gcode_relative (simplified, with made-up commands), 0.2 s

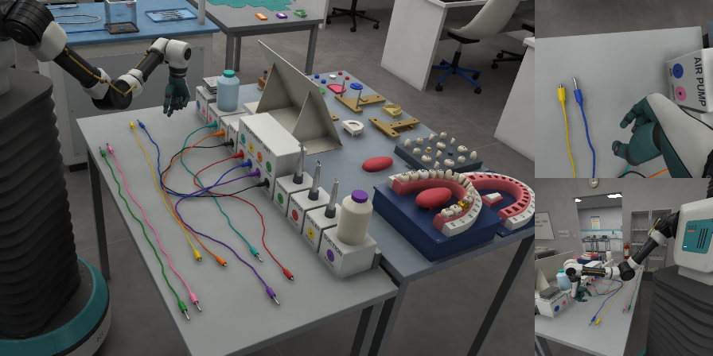R 422 -382 87, -67 4 -74, 74 -1 -67, 13, tips 15 27 124, 15 66 125, 7 44 74, -10 41 65, -22 39 60. Base. Camera -1160 -1137 1022, 80 18 -57, 28 -96 9

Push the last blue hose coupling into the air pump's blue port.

G91 G1 X-0.3 Y4.4 Z-0.1 A3.3 B-0.9 C7.6 S13.4
